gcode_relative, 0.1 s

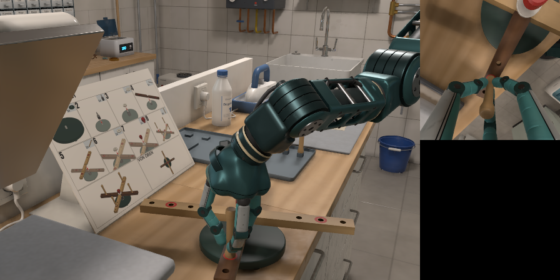R 149 602 102, 6 4 -100, -86 -51 -8, 9, tips 0 -13 152, 12 7 152, -10 6 152. Base. Camera -286 1013 481, 72 -61 -33, -64 -77 1

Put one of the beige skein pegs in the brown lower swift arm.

G91 G1 X7.2 Y4.3 Z0.3 A-0.1 B0.0 C1.5 S0.0
